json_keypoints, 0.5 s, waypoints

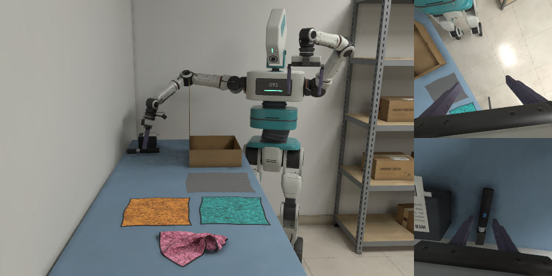R 316 -730 43, 14 -16 -98, 92 37 7, 53. L 476 172 415, 0 0 -100, 0 100 0, 128. Base. Camera 2255 191 611, -94 -26 -24, -27 96 0
{"right": {"points": [298.8, -710.4, 160.2, 281.8, -743.9, 40.5, 349.4, -716.5, 45.5]}, "left": {"points": [475.4, 172.0, 535.0, 475.7, 246.0, 415.1, 475.7, 98.0, 415.0]}, "base": [0.0, 0.0, 0.000]}

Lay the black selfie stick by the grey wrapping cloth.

{"right": {"points": [301.5, -711.9, 137.3, 284.6, -746.0, 17.8, 352.3, -718.6, 22.8]}, "left": {"points": [475.3, 172.2, 535.0, 475.6, 246.3, 415.1, 475.6, 98.3, 415.0]}, "base": [0.0, 0.0, 0.001]}
